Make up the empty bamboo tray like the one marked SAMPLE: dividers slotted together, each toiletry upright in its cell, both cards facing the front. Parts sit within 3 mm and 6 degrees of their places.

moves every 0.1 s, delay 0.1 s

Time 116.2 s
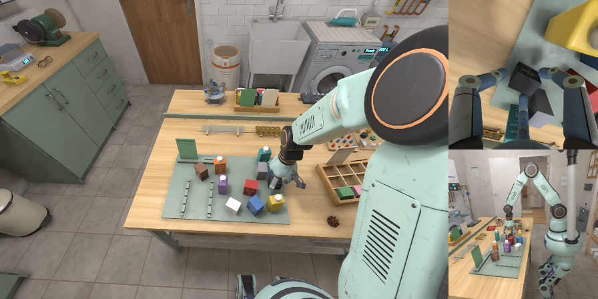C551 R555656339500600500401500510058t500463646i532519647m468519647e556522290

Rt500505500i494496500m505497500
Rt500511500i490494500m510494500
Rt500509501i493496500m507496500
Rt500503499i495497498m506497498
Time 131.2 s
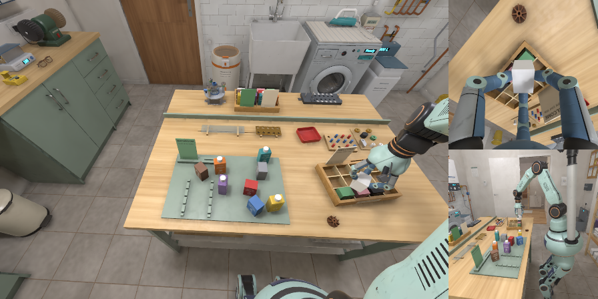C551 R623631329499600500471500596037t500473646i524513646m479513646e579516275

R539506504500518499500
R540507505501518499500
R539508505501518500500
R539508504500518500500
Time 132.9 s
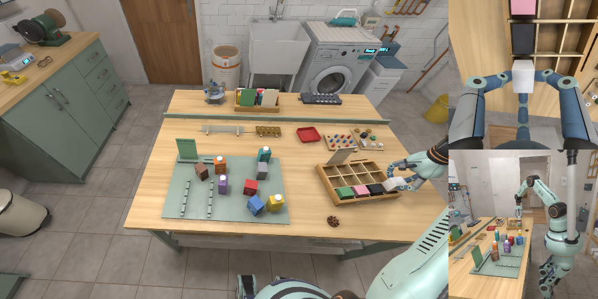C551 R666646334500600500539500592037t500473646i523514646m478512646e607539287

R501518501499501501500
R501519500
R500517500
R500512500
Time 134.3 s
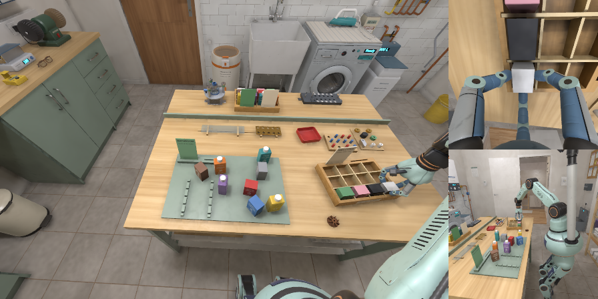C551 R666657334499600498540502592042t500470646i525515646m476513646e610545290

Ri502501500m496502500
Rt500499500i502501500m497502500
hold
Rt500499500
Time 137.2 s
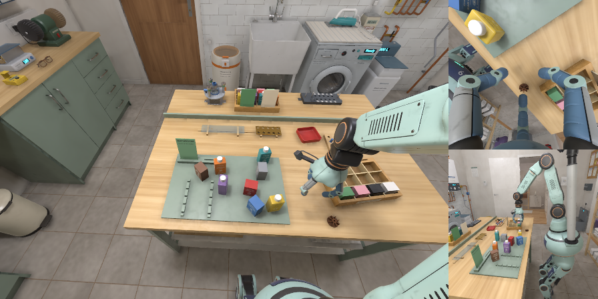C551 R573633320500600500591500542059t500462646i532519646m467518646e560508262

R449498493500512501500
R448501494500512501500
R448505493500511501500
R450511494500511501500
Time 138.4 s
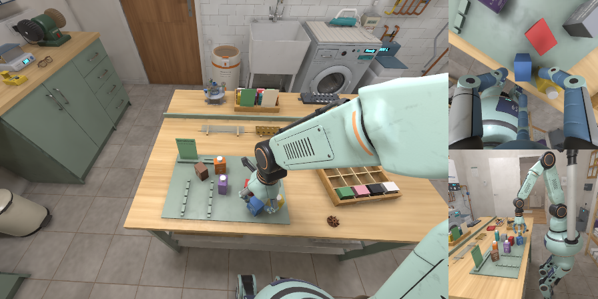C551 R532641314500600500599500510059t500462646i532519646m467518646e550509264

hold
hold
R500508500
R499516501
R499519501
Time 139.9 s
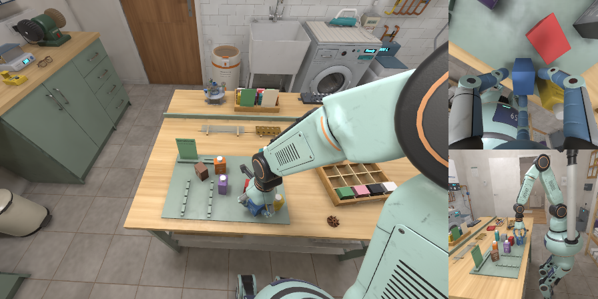C551 R531651314500600500599500510054t500465646i530517646m469517646e547513273

Rt500502500i497498500m503498500
Rt500504498i494496498m506496498
Rt500508497i490494496m510494496
hold
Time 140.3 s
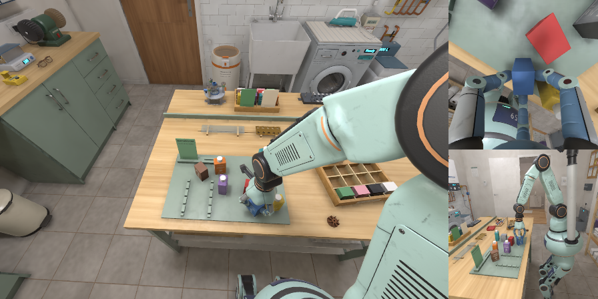C551 R531651314500600500599500510040t500472646i525514646m476514646e547513273

hold
R500493500
R500485500
R502475500
R503465501500499500500
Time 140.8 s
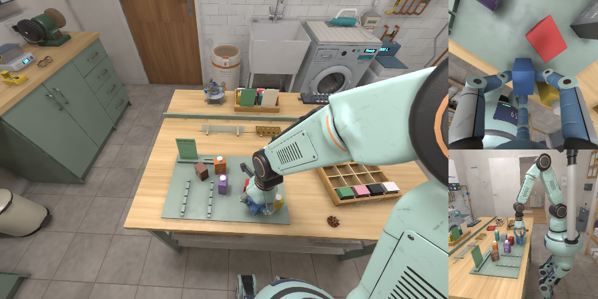C551 R531648314500600500599500510039t500473646i524514646m476513646e548511270

R505456502
R507452502500498500500
R511457503500496499500
R517465505499494499500
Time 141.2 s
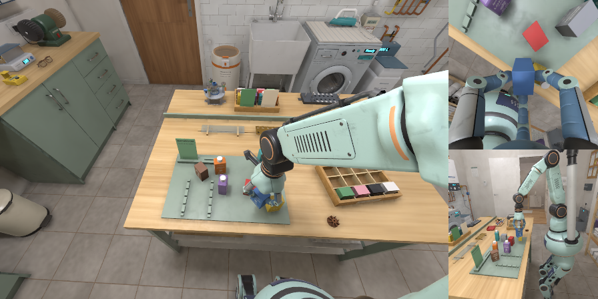C551 R533630314500600501599500513039t500473646i524514646m476513646e554506255

R528476509499490500500
R538489512499487500500
R546498514500484499500
R549504515500483499500
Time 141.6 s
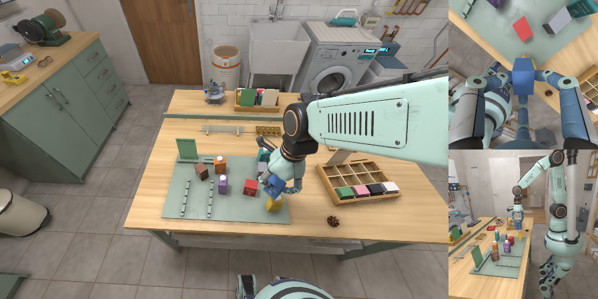C551 R545619318499600500596501526039t500473646i524514646m476513646e556505248

R549508515500482499500
R550511516500482499500i491494497
R550512516500482499500
R549512515500483499500
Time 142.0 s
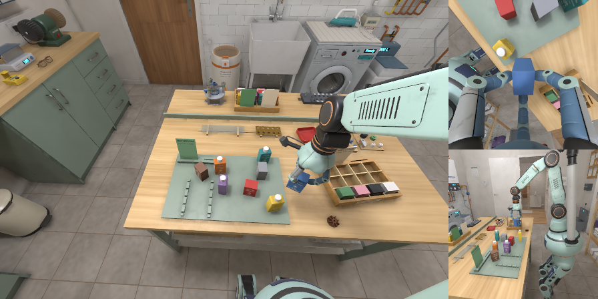C551 R566622325499600500586501551039t500473646i524514646m476513646e558506256

R549512515500483499500
R548513515500483499500
R548513515500483499500
R549513515500483499500
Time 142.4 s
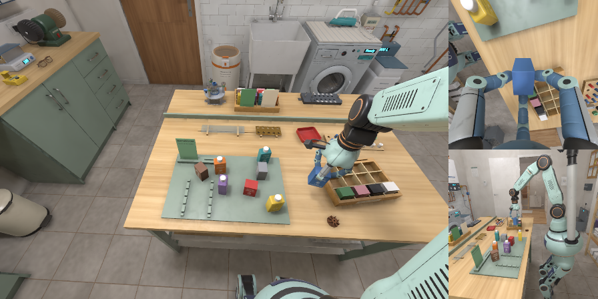C551 R587627331499600500570501571039t500473646i524514646m476513646e564510267

R548513515500483499500i492493496
R547513515501483499500
R542513513501485499500
R534514510500488499500
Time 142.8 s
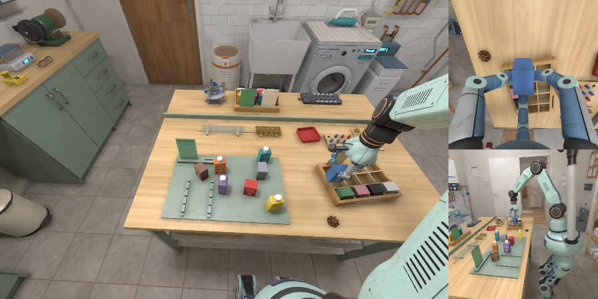C551 R608632338499600500550501587039t500473646i524513646m477513646e574517278

R520518507500492499500
R509520503
R502513501
R500505500
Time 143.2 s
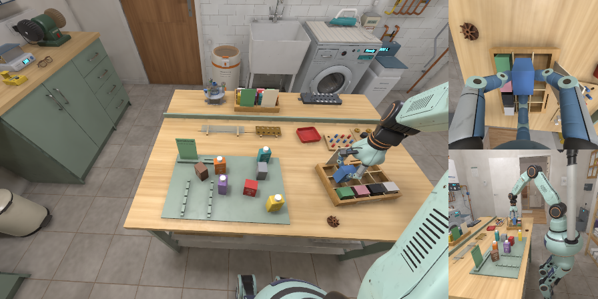C551 R618639341499600500539501592039t500473646i524513646m477513646e580522284

hold
hold
hold
R499506500500501500500
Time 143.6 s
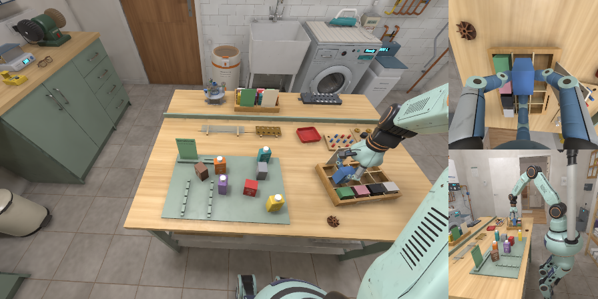C551 R618640341500600500539500592039t500473646i524513646m477513646e581523285

R499514500499502499500
R500520500
R500522500500500500500
R500519500
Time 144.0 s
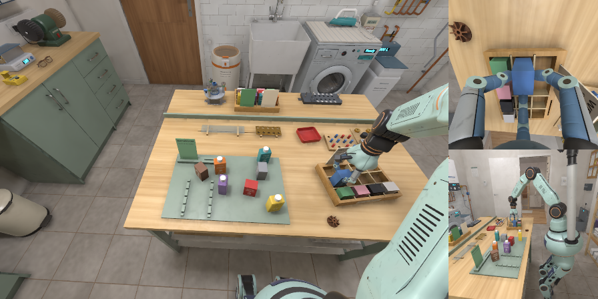C551 R618647341501600499540501592039t500473646i524513646m477513646e582525287

R500513500
R500506500
R500502500
hold
Rm507495497
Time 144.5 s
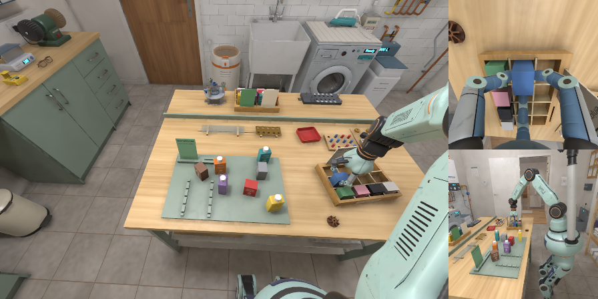C551 R618651341501600499540500592039t500472646i524513645m476513646e584527290

Rt500505498i494496498m505496498
Rt500502499i498499499m502499499
Rt500499500i501501500m499501500
Rt500497500i503501500m498502500
Rt500496500i504501500m497502500
Ri503501500
Rm498501500
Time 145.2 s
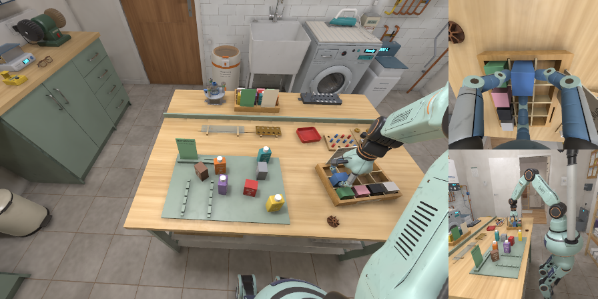C551 R618652341501600499540501592046t500468646i527514646m474515646e584528290

Rt500499501i501502501m498501501
Rt500499501m498501501
Ri501501501
Rt500499500i501501500m499501500
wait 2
R500493500t500496500i503502500m497502500
R500485500
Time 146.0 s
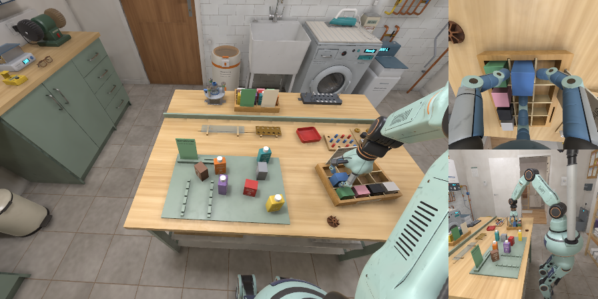C551 R618652341501600499540501592052t500466647i530517646m471517647e584527290

R499476500
R497473499
R487479499500502500500
R475489498500503500500
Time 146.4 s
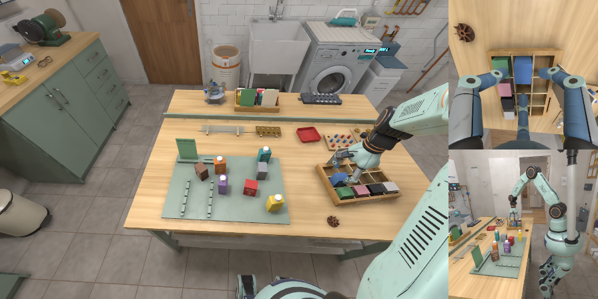C551 R617641341501600499541500591059t500462647i532519646m468518647e581523286

R463495497500504500500
R454496496500505500500
R449497495500506501500
R448497495500506501500
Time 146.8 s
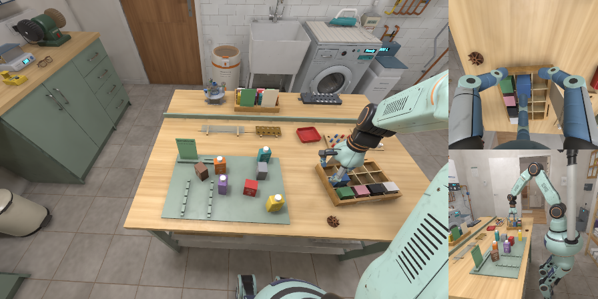C551 R600639339501600500547500588059t500462647i532519646m468518647e573518282

R449497495500505501500
R449498495500506501500
R449499496500506501500
R449500496500505501500
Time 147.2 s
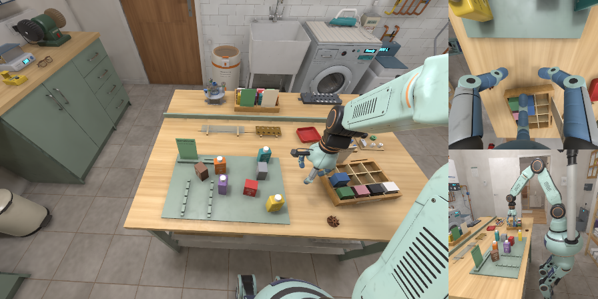C551 R577638337501600500555500584059t500462647i532519646m468518647e564515277

R450501495500505501500
R450502495500506501500
R448502496500506501500
R449503496500506501500
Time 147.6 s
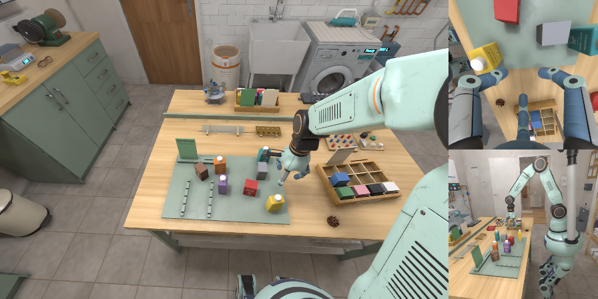C551 R555638335501600500561500579059t500462647i532519646m468518647e557513275

R449503495501506501500
R452503495501505501500
R462503497500504501500
R473504498500503501500
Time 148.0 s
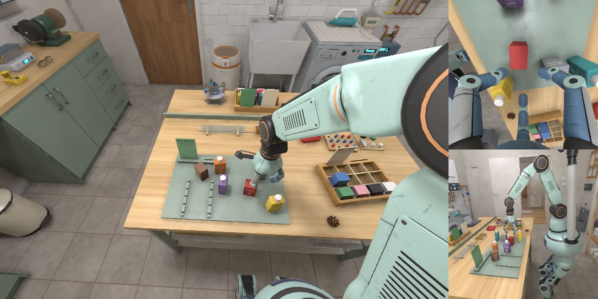C551 R534640332501600500568499574059t500462647i532519646m468518647e550513275

R486503499
hold
hold
hold
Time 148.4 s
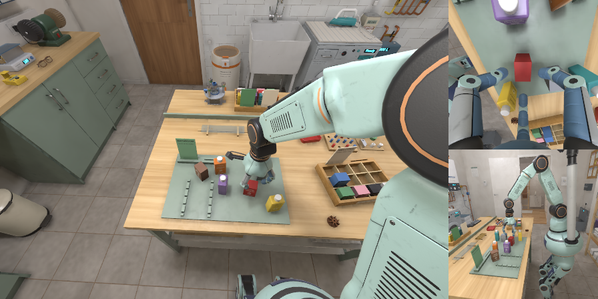C551 R529641332500600500569500572059t500462647i532519646m468518647e547514276

hold
R500508500
R500516499
R500520499
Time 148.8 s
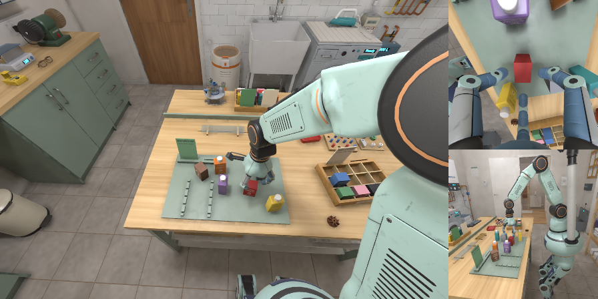C551 R529643332500600500569500572059t500462647i532519646m468518647e547514277

R500518500
R500515500
R501512500
R500506500
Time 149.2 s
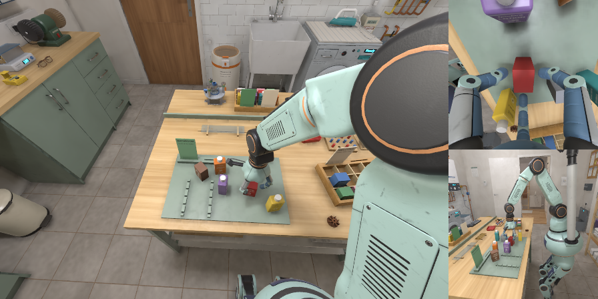C551 R529650332500600500569500572059t500462647i532519646m468518647e546517282

hold
hold
hold
Rt500512500i490494500m510494500
hold
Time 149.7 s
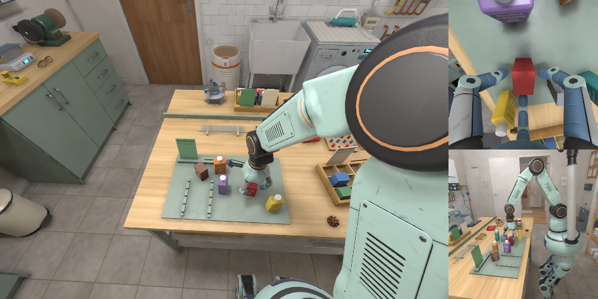C551 R529651332500600500569500572059t500462647i532519646m468518647e545518283

Rt500502500i498499500m502499500
Rt500505498i494496498m507496498
Rt500508497i490494496m510494496
Rt500510497i488493496m512493496
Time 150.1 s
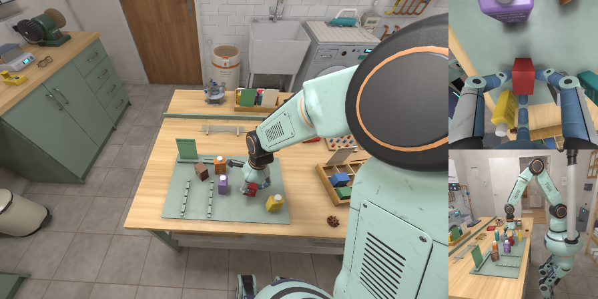C551 R529651332500600500569500572042t500471647i525515646m475514646e545518283

hold
hold
R500493500
R502486500
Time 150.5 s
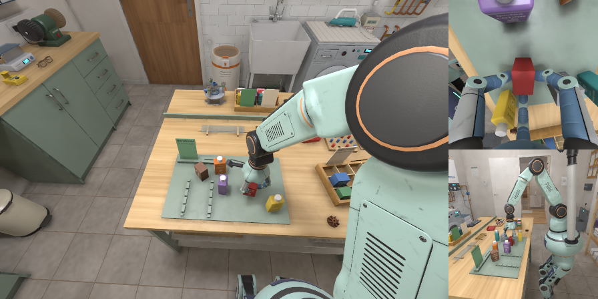C551 R529651332500600500569500572038t500473646i524514646m477513646e545518283

R512480501500499500500
R523476503500498500500
R535475504500497500500
R543477504499496500500
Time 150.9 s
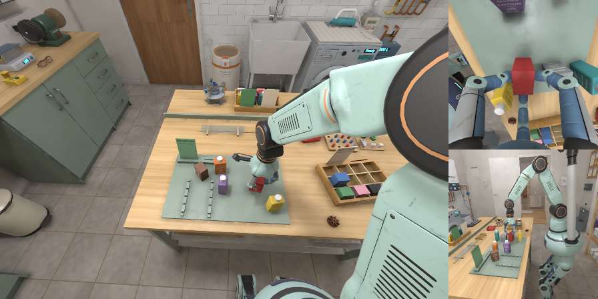C551 R536642333500600500567500574038t500473646i524514646m477513646e549514277

R548478504499495499500
R548479505500495499500
R549479505500495499500
R549481504500495499500
